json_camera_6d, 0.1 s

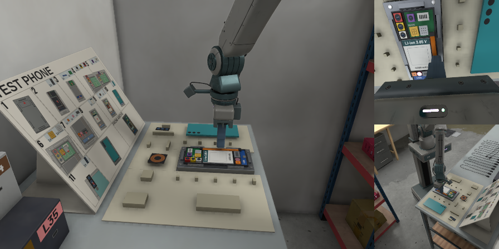R 91 50 700, 1 90 44, 9 -44 89, 0. Camera 390, -1 -90 -44
{"arm": {"position": [0.091, 0.050, 0.700], "rotation": [-0.996, -0.032, 0.085, 0.091, -0.440, 0.893], "gripper": 0.000}}

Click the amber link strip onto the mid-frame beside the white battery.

{"arm": {"position": [0.091, 0.053, 0.701], "rotation": [-0.996, -0.033, 0.085, 0.091, -0.440, 0.893], "gripper": 0.000}}
